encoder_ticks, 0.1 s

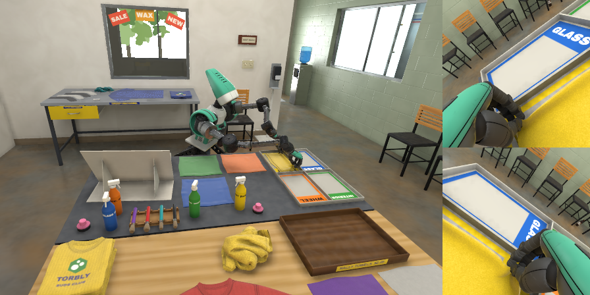R joints 93 27 -58 51 86 -68 -25, 731 -155 34, -5 11 -99, 73 68 4, 0, tips 16 52 120, 23 58 126, 4 57 125, -12 50 119, -28 52 109. L joints 121 16 -106 92 65 -84 113, 608 4 33, 9 -9 -99, -84 -54 -3, 0, tips 14 -49 121, 21 -58 126, 4 -59 125, -12 -50 119, -28 -53 109. Torso joints 133. Base. Camera 929 -1701 806, -38 83 -41, 90 43 4
3104,2355,1388,2624,3030,1270,1761,0,16,52,120,23,58,126,4,57,125,-12,50,119,-28,52,109,3428,2232,837,3096,2790,1088,3338,0,14,-49,121,21,-58,126,4,-59,125,-12,-50,119,-28,-53,109,133,0,0,2048

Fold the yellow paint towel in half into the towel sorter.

3102,2358,1389,2628,3031,1270,1761,0,21,79,101,20,34,114,4,44,120,-12,50,119,-28,53,109,3427,2232,837,3100,2789,1087,3342,0,21,-79,101,20,-32,113,5,-47,120,-11,-50,120,-28,-53,109,133,0,0,2048
